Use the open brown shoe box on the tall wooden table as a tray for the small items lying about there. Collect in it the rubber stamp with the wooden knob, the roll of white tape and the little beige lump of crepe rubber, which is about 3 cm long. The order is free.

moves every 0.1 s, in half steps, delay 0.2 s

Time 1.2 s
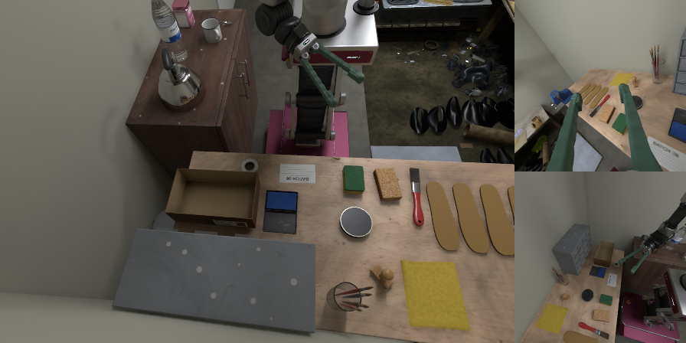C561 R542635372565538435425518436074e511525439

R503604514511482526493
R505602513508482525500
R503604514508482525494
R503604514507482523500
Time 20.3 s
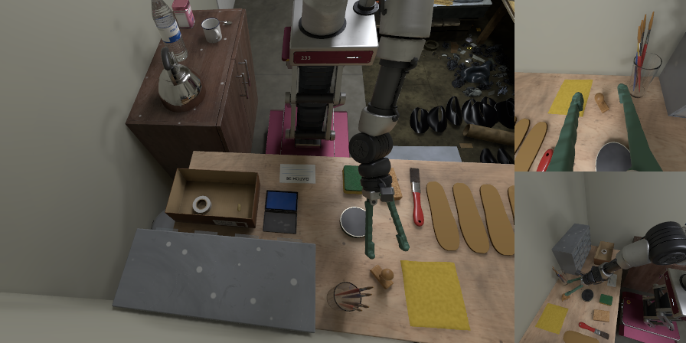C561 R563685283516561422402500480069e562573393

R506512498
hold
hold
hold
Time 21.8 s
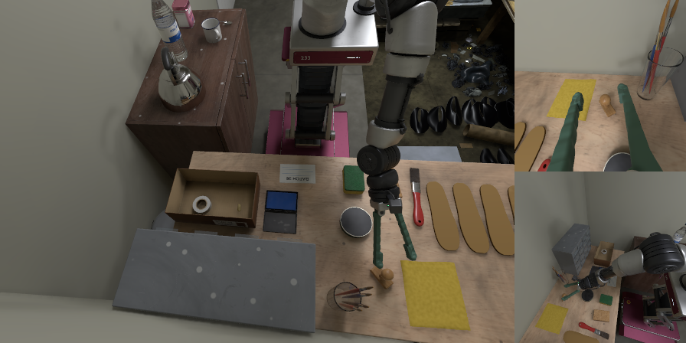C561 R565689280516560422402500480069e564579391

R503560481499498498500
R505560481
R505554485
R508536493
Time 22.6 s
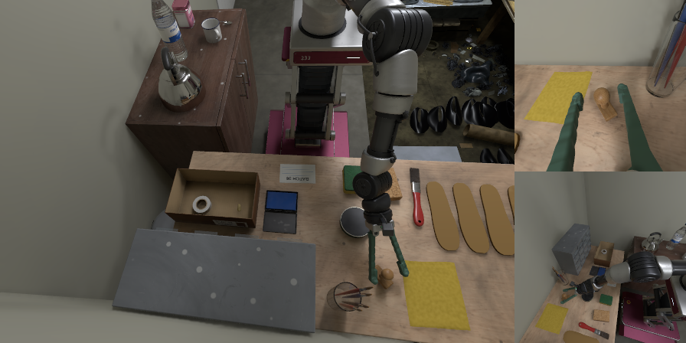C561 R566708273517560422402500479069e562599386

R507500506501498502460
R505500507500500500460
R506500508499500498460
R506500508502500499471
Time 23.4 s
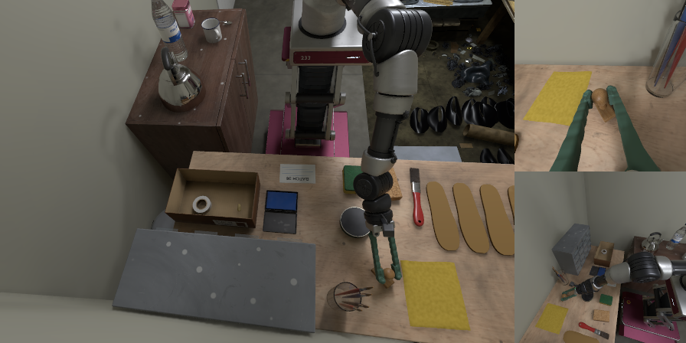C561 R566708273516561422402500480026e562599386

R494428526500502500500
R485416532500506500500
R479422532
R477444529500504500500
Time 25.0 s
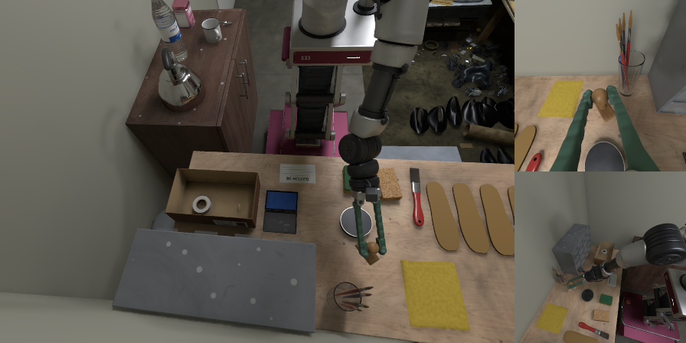C561 R547683289511560421401500487026e557569394

R414474559500508500500
R412476560500508500500
R410478561502508499500
R411480556502508499500
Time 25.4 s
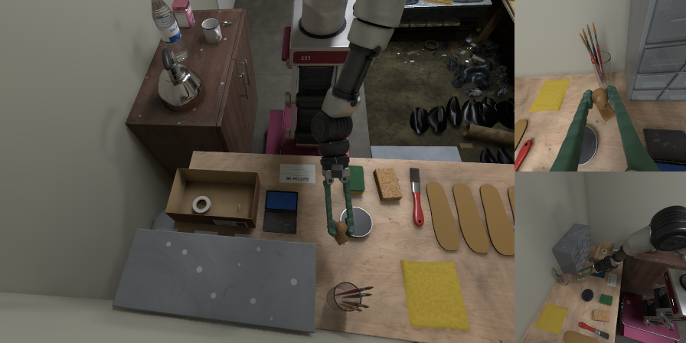C561 R528677301506560420400500493026e549560397

R406480556500510500500
R408482555500510500500
R407486553500510500500
R404490550500510500500
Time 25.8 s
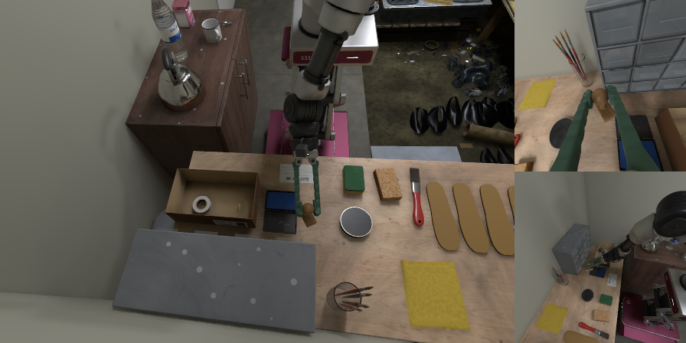C561 R509673312500560420400500500026e539555400

R400494547500510500500
R401496543501508502500
R397502540501508502500
R399510533500508500500
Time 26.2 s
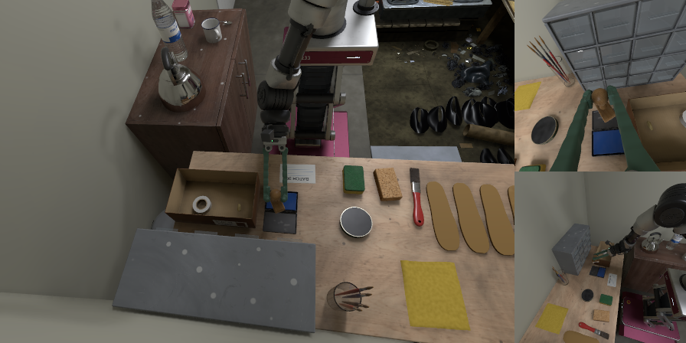C561 R487672322495560420400500507026e526553402

R399522528500510500500
R400532526500508500500
R410546522500508500500
R420562520500506500500
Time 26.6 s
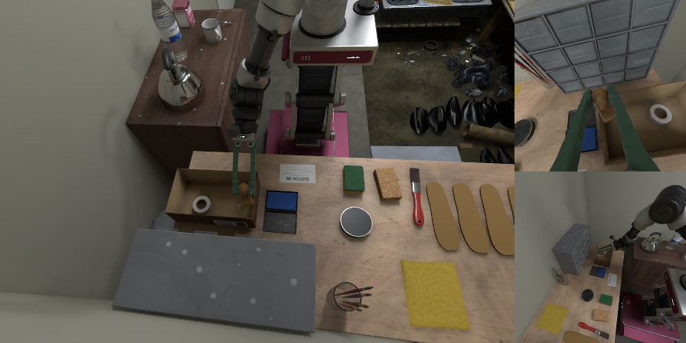C561 R466676327490560421401500513026e513559402

R435578516501506502500
R451588512
R471588508
R485576506
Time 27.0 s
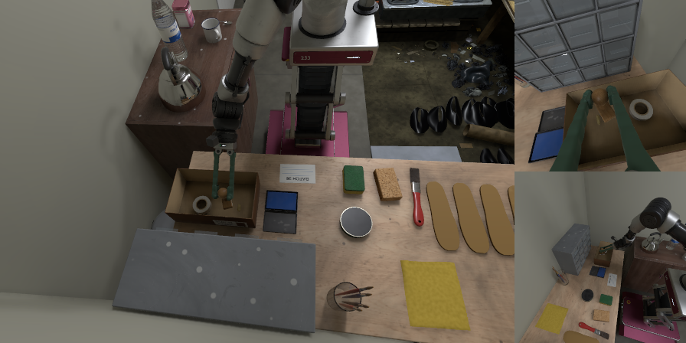C561 R451693330487560421401500517026e501575399

R495552504
R502528504500502500521
R504512505
R502502504500500500500
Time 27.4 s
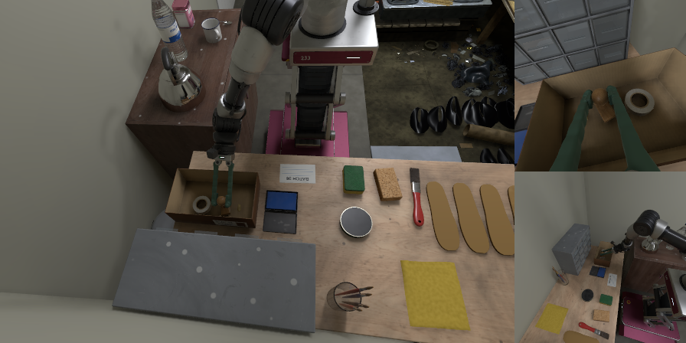C561 R448705330486560421402500517031e498586396

hold
hold
hold
R502486504
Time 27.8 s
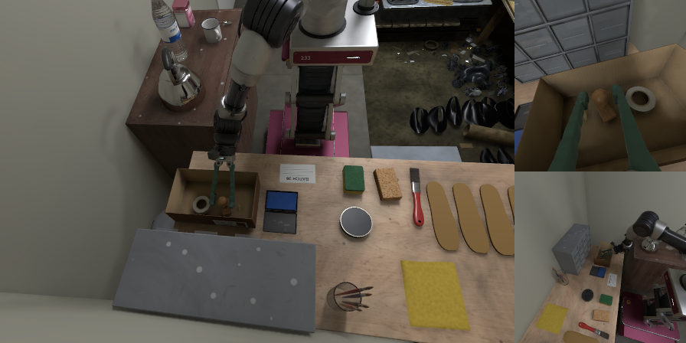C561 R449706330486560421402500518048e497586396

R503472507
R503446518e513474501
R505422528
R507410538
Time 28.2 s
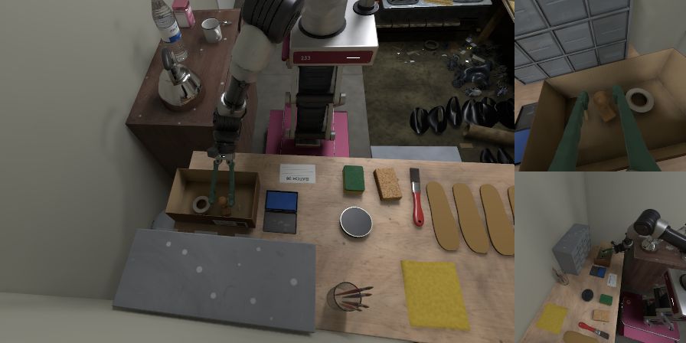C561 R449700332486560421402500518048e499581397

R507408545500500500531
R506406547
R509412542500500500540
R506424536500500500524
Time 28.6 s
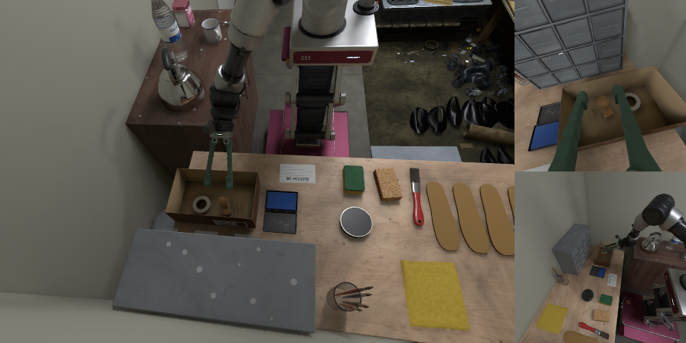C561 R450680340486560421402500518072e502562404

R505444528
R502470516
R500490506
hold
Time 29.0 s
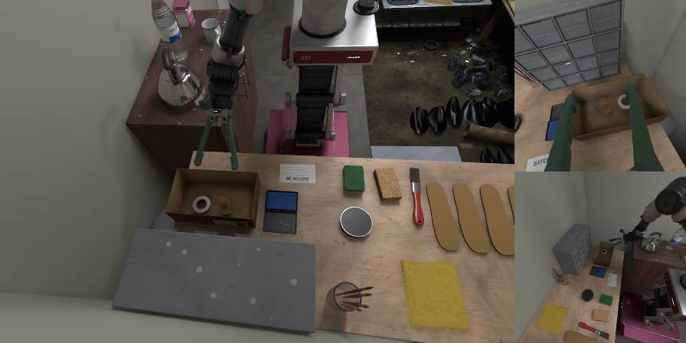C561 R451668345485560421402499518096e504551411

hold
hold
hold
hold
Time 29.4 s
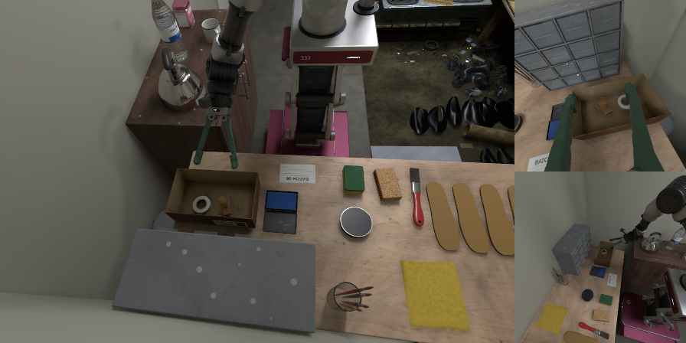C561 R451668345486560421402500518096e504551411

hold
hold
hold
hold
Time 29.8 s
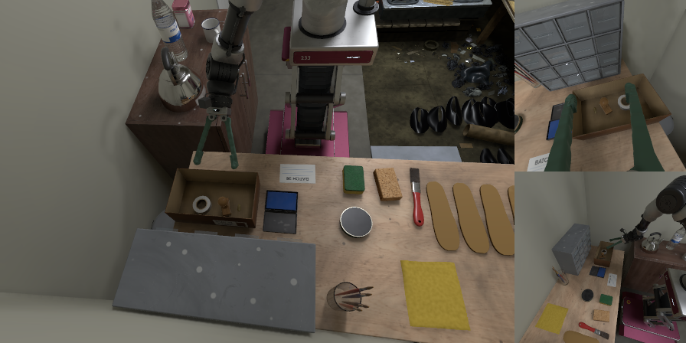C561 R451668345486560421402500518096e504551411

hold
hold
hold
hold
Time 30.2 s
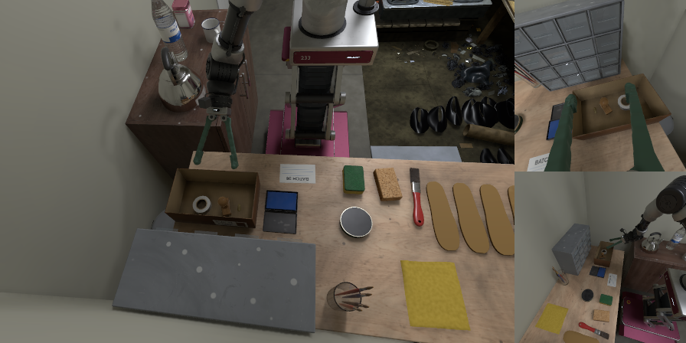C561 R451668345486560421402500518096e504551411

done
